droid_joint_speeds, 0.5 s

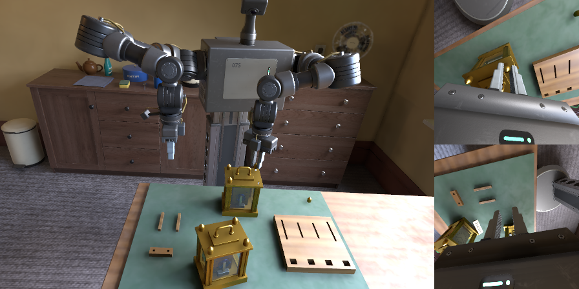R joints 127 53 -126 137 -71 11 89, 379 -340 238, 0 0 -100, -99 17 0, 23. L joints 104 -6 -104 106 -71 10 153, 403 -34 188, 0 0 -100, 75 66 0, 15. Torso joints 750. Base. Camera 1220 -406 765, -84 22 -50, 22 97 7

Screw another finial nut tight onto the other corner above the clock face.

[0.00, 0.00, 0.00, 0.00, 0.00, 0.00, -0.01, 0.79, -0.03, -0.01, -0.02, -0.02, 0.01, -0.03, -0.01, 1.00, 0.000, 0.000, 0.000, 0.000]
